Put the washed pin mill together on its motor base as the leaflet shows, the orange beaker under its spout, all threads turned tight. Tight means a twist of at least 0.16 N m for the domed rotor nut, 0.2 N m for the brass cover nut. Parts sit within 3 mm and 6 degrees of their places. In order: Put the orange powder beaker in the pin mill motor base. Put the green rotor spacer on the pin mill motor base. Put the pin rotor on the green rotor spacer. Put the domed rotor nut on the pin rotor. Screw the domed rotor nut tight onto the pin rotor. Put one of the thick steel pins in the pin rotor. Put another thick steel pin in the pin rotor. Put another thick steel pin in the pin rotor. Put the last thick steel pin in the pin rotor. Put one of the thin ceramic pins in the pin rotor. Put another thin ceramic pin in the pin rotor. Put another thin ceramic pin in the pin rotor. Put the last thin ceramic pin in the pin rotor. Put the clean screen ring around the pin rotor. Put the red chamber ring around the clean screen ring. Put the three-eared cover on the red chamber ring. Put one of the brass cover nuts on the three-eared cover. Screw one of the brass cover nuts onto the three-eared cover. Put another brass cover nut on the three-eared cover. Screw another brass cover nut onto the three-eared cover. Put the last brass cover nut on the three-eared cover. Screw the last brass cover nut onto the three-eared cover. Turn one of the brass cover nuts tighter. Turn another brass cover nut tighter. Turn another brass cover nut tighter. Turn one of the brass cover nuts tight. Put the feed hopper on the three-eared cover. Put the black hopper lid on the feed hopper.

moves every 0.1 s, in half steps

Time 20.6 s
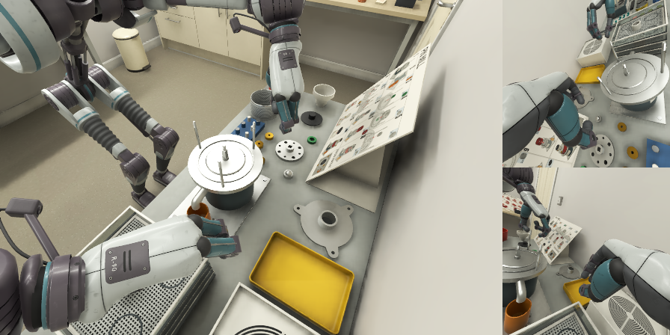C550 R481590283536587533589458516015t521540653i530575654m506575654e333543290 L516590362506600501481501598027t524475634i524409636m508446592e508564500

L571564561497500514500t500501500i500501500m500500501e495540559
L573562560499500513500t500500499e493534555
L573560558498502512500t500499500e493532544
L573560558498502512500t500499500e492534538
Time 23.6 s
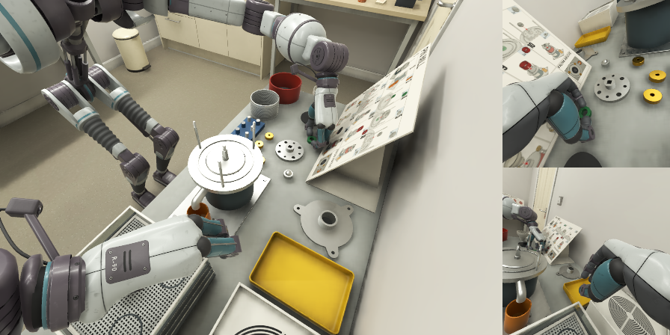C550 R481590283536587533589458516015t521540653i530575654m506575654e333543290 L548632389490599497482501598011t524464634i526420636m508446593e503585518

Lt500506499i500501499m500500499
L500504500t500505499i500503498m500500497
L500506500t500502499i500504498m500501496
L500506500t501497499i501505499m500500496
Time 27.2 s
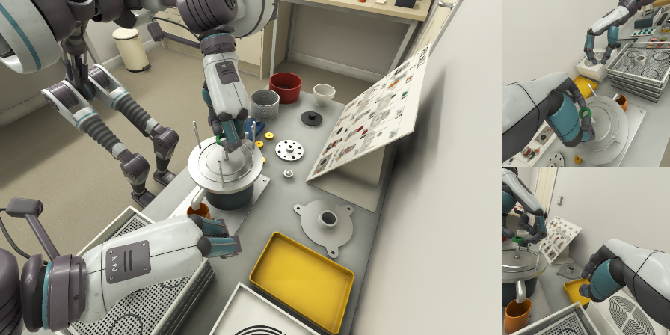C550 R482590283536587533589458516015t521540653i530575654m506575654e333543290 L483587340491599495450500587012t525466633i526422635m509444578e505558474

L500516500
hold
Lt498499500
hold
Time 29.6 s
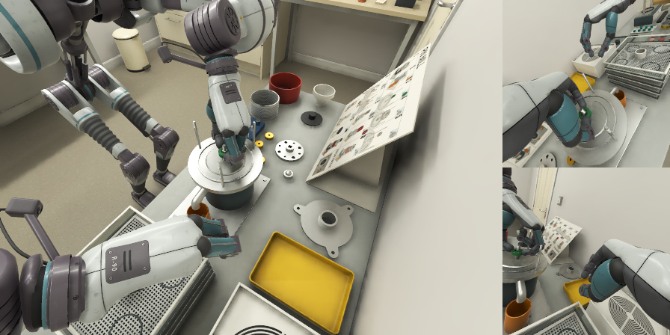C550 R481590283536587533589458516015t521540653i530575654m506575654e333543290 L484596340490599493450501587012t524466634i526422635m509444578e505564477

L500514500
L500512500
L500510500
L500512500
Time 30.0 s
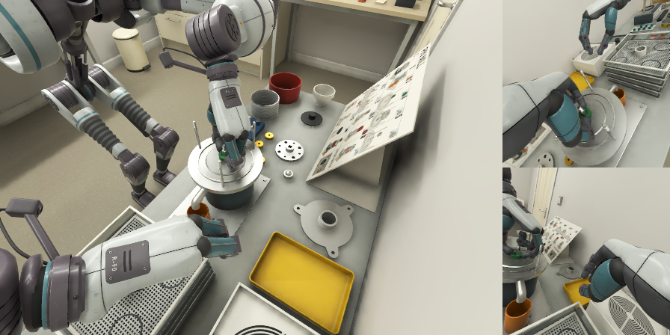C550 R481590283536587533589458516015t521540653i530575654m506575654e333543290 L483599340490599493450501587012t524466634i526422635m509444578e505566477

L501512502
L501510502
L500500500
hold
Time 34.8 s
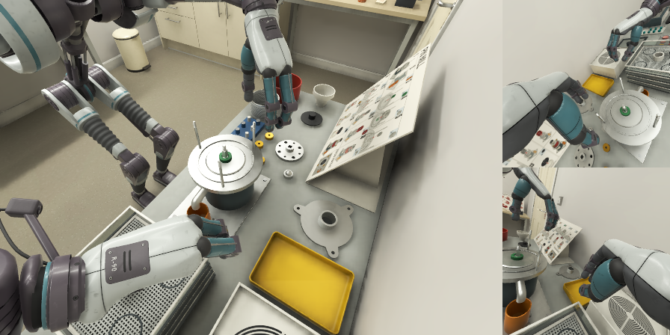C550 R481590283536587533589458516015t521540653i530575654m506575654e333543290 L503573353494600496451501587089t521495653i533386655m509385654e507552490

L573522565502498495500t500489500i500510500m500511500e504514561
L564558560503500497500t500490500i500510500m500510500e503530564
L555580553503500497500t500491500i500511500m500510500
L544592547503498497500t500492500i500511500m500511500
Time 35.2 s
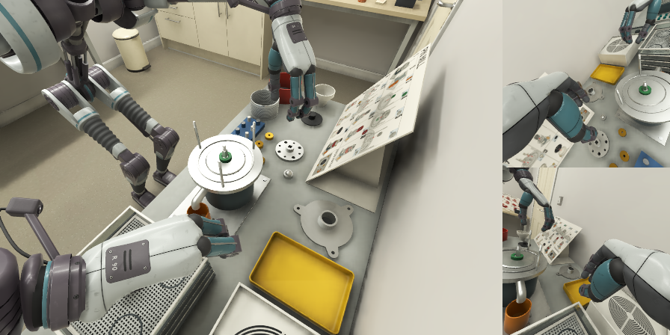C550 R482590284536587533589458516015t521540653i530575654m506575654e333544290 L517579366497600497451501587063t521482653i533399655m509399654e508557503

L536594539502498495500t500492500i500511500m500511500
L529594533t500491500i500506500m500510500e495540539
L525586528503500497500t500498500i500505500m500505500e495530535
L520568522t500497500i500504500m500503500
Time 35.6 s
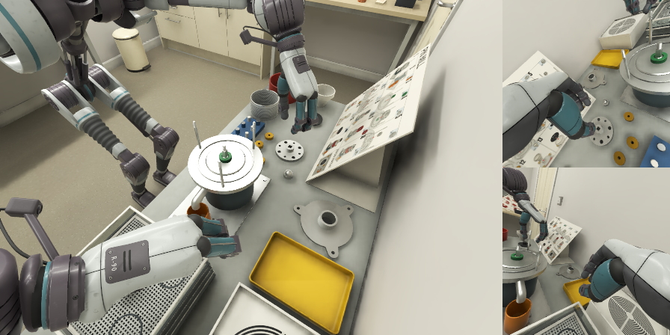C550 R482590283536587533589458516015t521540653i530575654m506575654e333543290 L526601375500600499450501587039t521472654i533411655m509413654e507566511

L515554515i500501500
L508526508t500494499i500502500m500503500
L503508503t500499500i501500500m500501500
Li500501500
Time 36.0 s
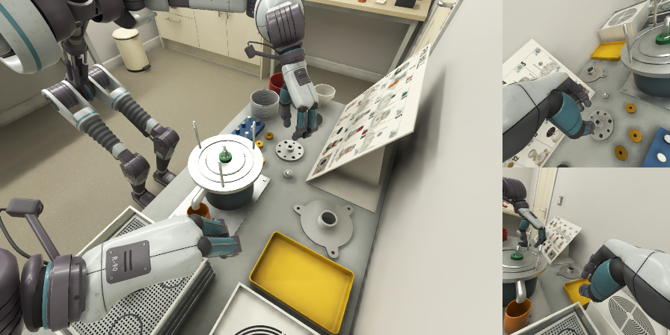C550 R482590283536587533589458516015t521540653i530575654m506575654e333544290 L528608377500600499450501586034t521469653i534414655m509415654e507569514

Lt500501500m500499500
L499504498
L499518498500498500500
L498536501
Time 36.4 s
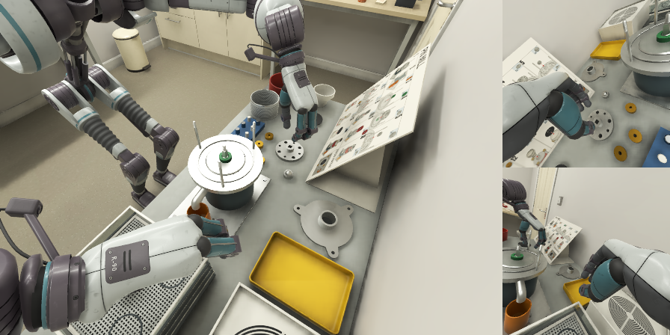C550 R481590283536587533589458516015t521540653i530575654m506575654e333544290 L528610377500600499449501586035t521470653i533414655m509414654e506570514

L498552501500498500500
L500560500500496500500
L500556500e496520502
L500542500
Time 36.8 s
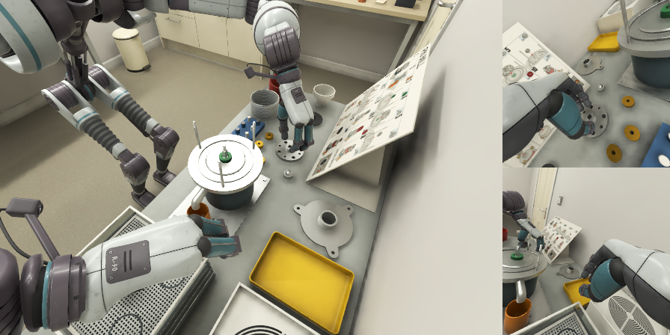C550 R482590283536587533589458516015t521540653i530575654m506575654e333543290 L528622377500600500448500585035t521470653i533414655m509414654e506576514

L498530501
L498522501t500498500i500502500m500502500
L500510500500504500500t500495500i500505500m500505500
Lt500492500i500508500m500508500
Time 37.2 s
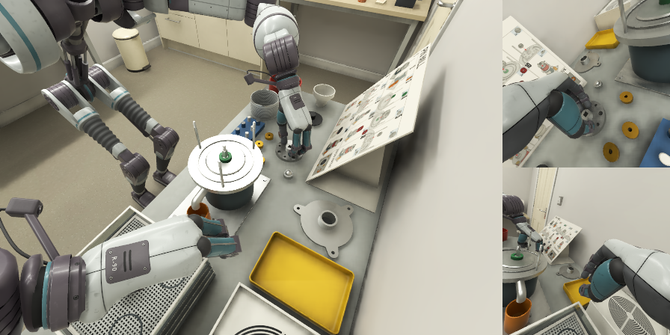C550 R482590283536587533589458516015t521540653i530575654m506575654e333543290 L528625377500600500449500586028t521466653i533418655m509418655e505578514

L500500500500502500500t500490500i500510500m500510500
Lt500490500i500510500m500510500
L500500500t500498499i500500499m500501499
Lt501492496i499501498m499504496
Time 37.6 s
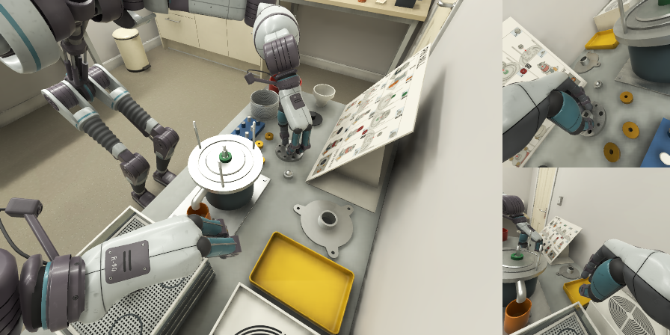C550 R481590283536587533589458516015t521540653i530575654m506575654e333543290 L528625377500600499449501586019t521462654i534424655m509422655e505577514

Lt502484494i499504497m499507495
Lt501487496m500506497
Lt501487497i499506499m500507498
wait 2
Lt501487496m500508497
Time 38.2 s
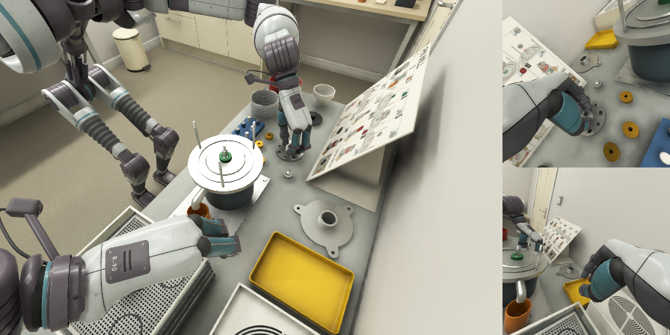C550 R481590283536587533589458516015t521540653i530575654m506575654e333543290 L528625377500600499449501586017t522460653i533424654m509422654e505578514

L500492500
L500482500
L496462500t501486496i499506498
L489440500t501484495i499507497m499509496
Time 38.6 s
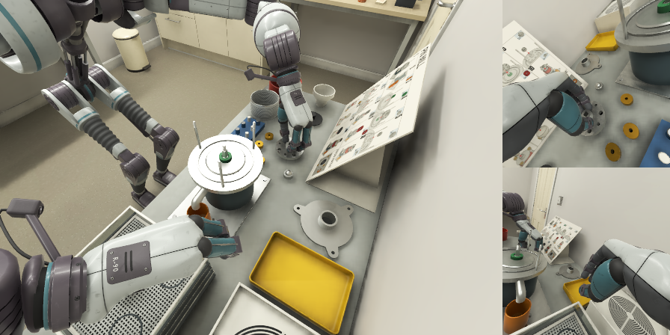C550 R482590283536587533589458516015t521540653i530575654m506575654e333543290 L528622377500600500449500586017t522460653i533424654m509422654e505576514

L478418500t501481494i499509497m499510496e506462499
L466408501t501480493m499511495e506454499
L452406499t501479493i498510497m500512495e506456493
L445408497e505458491
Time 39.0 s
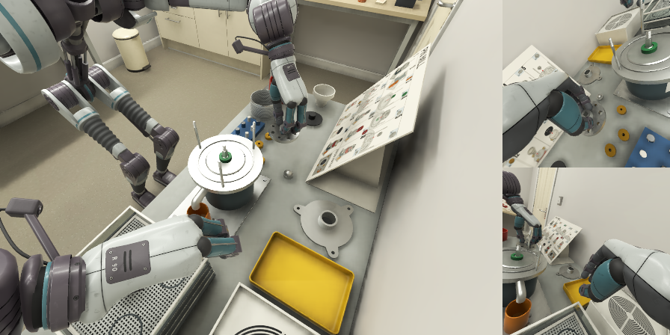C550 R482590283536587533589458516015t521540653i530575654m506575654e333543290 L519603377500600499449501586015t522459652i534425654m509422654e507568514

L440412493e505458487
L439414489e505456476
L434416482e505456470
L433418476e504454457
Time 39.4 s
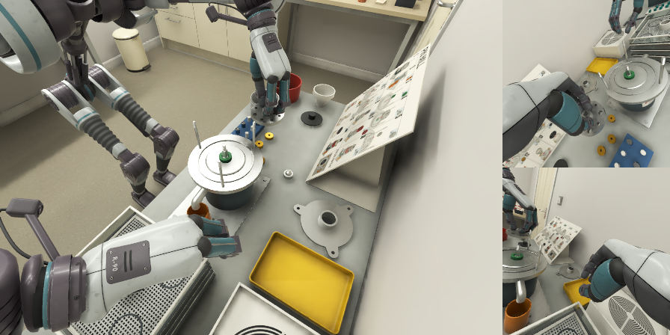C550 R482590283536587533589458516015t521540653i530575654m506575654e333543290 L506585374500600499449501586015t522460652i533425654m509422654e508560510

L432424468e503458451
L434430458e501456441
L435436445e498456429
L439444433e495460415
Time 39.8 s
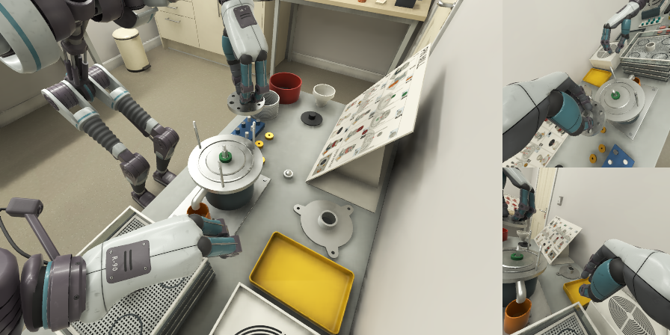C550 R482590283536587533589458516015t521540653i530575654m506575654e333543290 L494573366500600499449501586015t522460652i533425654m509422654e508550497

L446462423e491472406
L454478413e486480401
L465500413e485488413
L475524421e486506426
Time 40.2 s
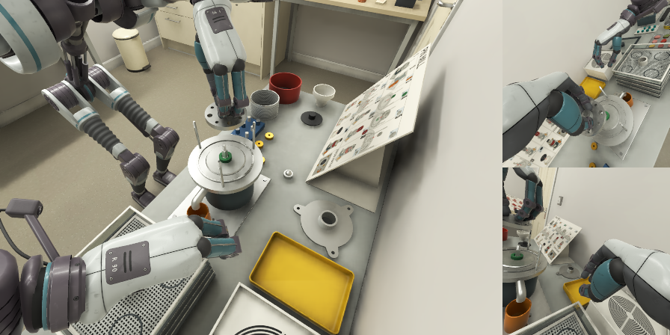C550 R482590283536587533589458516015t521540653i530575654m506575654e333544290 L484568349500600500449500586015t522460652i533425654m509422654e505546477

L485540445e490518452
L495548472e497524482
L500540489
L500530500
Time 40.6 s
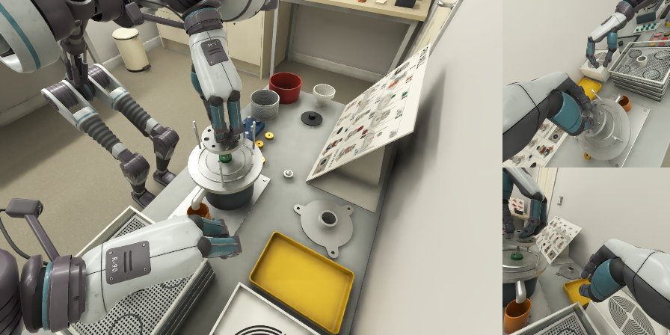C550 R482590283536587533589458516015t521540653i530575654m506575654e333543290 L482577340500600500449500586015t522460652i533425654m509422654e504550471

L499520503
hold
hold
hold
L500496500
